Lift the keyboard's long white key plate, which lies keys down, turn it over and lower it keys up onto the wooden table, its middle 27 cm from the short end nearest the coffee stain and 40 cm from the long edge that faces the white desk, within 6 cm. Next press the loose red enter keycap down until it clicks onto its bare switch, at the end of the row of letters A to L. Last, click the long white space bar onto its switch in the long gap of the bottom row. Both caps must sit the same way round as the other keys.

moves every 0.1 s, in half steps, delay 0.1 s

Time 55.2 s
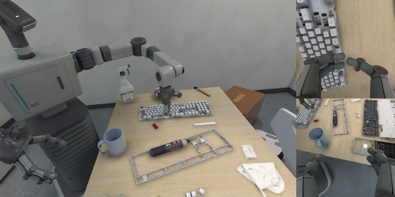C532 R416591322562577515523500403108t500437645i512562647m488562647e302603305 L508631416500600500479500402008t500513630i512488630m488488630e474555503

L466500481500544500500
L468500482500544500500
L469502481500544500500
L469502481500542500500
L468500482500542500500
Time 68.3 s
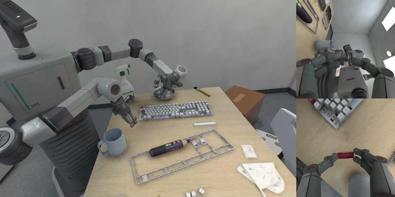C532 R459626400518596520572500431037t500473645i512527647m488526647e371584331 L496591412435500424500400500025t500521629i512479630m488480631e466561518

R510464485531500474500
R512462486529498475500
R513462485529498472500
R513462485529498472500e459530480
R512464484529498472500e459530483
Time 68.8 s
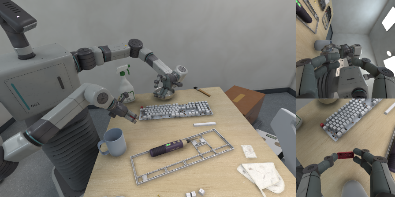C532 R463616397539581543573501432037t500473645i512527647m488526647e360592323 L496591412435500424500400500025t500521629i512479630m488480631e466561518

R513462485531498474500 L496496499
R512464486531500474500 L486498488
R515464486531500474500 L477496478
R513464488528498474500 L471496469
R513464485529498472500 L471496469
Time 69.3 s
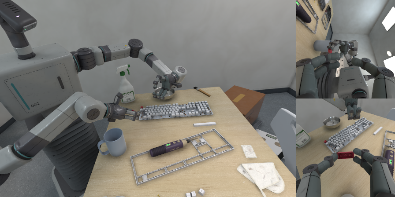C532 R467607393555556562574502433037t500473645i512527647m488526647e350601320 L494591410435500424500400500025t500521629i512479630m488480631e466561518

R513464485529498472500 L471496469
R515464486529498472500 L471496469
R515462486529498472500 L471496469
R513462488529500472500 L471498469
R513462488529500472500 L471498469
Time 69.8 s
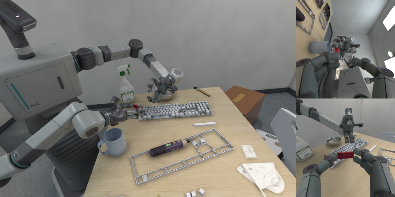C532 R472598390563525573576500435037t500473645i512527647m488526647e345609323 L487591402435500424500400500025t500521629i512479630m488480631e466561517

R512466489527498475500 L472496471
R508478491519498485500 L482496481
R501490498
R497496500501500498500e503498500 L497496500
Re503496497
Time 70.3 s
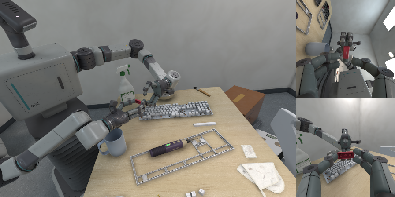C532 R475591387565500576576500435037t500473645i512527647m488526647e344615329 L483591397435500424500400500025t500521629i512479630m488480631e467561515

hold
L494496498501500498500t500498500i500502500m500502500
L485496490505500494500t500497499m500502499
L476496479509500489500t500499500m500501500
R497496500 L471494475509500489500t500499500m500501500
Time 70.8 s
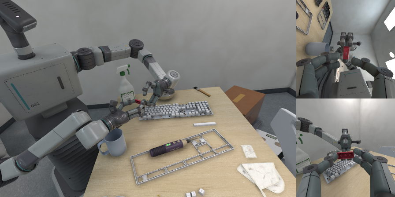C532 R475591388565500576576500435037t500473645i512527647m488526647e344615329 L482591396435502424498400499022t500520629i512481630m488481630e467561516

L473496476508500491500
L477498480
L483498486503500497500e509492489
L488496492e508496488
Lt500501500
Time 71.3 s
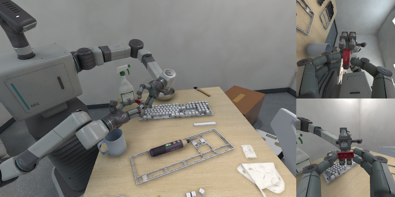C532 R475591388565500576576500435037t500473645i512527647m488526647e344615329 L476592390436510424492401493021t500519629i512481630m488482630e468560515

hold
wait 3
Lt500499500
L500498500t500497499i500502499m500502499
Lt500495500i500505500m500505500
L499496502
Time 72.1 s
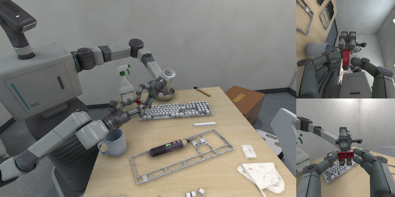C532 R475591388565500576576500435037t500473645i512527647m488526647e344614329 L476591390436510424492401493020t500519629i512482630m488482630e468560515

Lt500497501i500504501m500504501
Lt500502500i500505500m500505500
Lt500503500i500505500m500505500
Li500505500m500502500
Lt500499500i500501500
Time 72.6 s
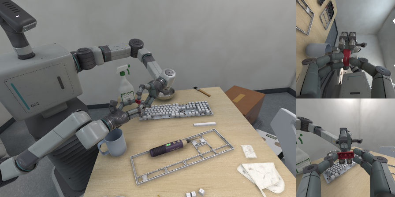C532 R475591388565500576576500435037t500473645i512527647m488526647e344614329 L476591390436511424492401493011t500517629i512489631m488489631e468560515

Lt500497499i500500499m500501499
Rt500509498i500490498 Lt500496499i500501499m500502499
hold
Lt500496498i500503499m500504498
hold
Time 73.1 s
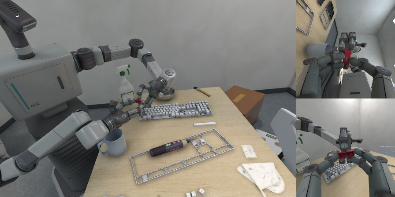C532 R475591388565501576576500435032t500475645i512528647m488520645e344614329 L477591390436510424492401493010t500517629i512490630m488489631e468560515

Ri500488497m500501500
hold
Li500502499m500503499
Rt500506498i500489497m500498499 Lt500499500i500501500m500501500
Lt500501500i500499500m500499500
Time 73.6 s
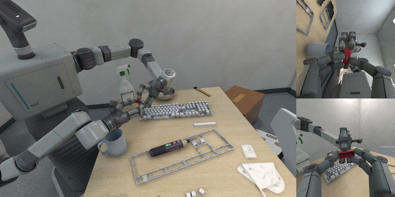C532 R475591388565500576576500435032t500475645i512528647m488521645e344615329 L477591390436510424492401493010t500516629i512490630m488490630e468560515

Lt500502500i500498500
Lt500503500i500497500m500497500
Lt500503500i500497500m500497500
Rt500506499i500494499m500498500 Lt500503500i500494500m500494500
Lt500501500m500495500
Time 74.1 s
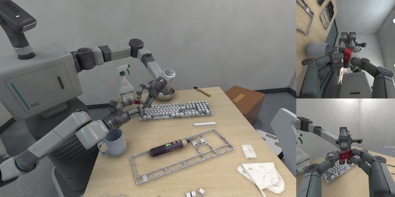C532 R475591388565500576576500435027t500477644i512523646m488519645e344614329 L476591390436510424492401493016t500520629i512487630m488487630e468560515

Rt500506499 Lt500499500i500496500m500496500
Ri500491498m500499500
Rt500505499m500499500
Ri500490497
Rm500499500
Rm500499500
hold
L499496502
L510494516
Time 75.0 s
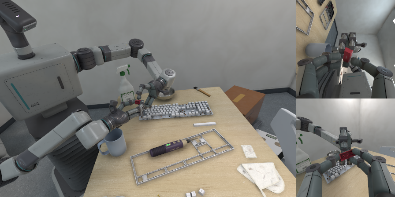C532 R475591388565500576576500435024t500479644i512524647m488516645e344614329 L476591390436510424492401493020t500519629i512482630m488482631e468560515

R496498502499502502500 L525494532t500502500i500498500m500498500
R488512508489504509500 L537494546499500502500
R478526516479508519500 L540494551496500505500
R473534519473510525500 L546496556495500506500
R472534520474510527500 L551498560493500508500
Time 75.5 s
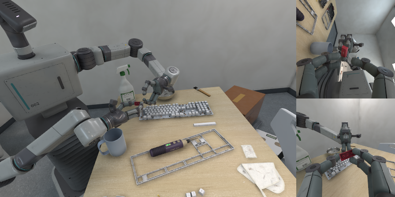C532 R473594389566510574575500433024t500479644i512524647m488516645e343612325 L484591398436509424493400494023t500521629i512481631m488481631e466560517

R474534520474510527500 L553502562493502508500
R476534522472510526500 L548502558492502506500
R476534522472510526500 L529500536495500506500
R474534520472512526500 L509496514497500503500
R474534520473512525500e526482501
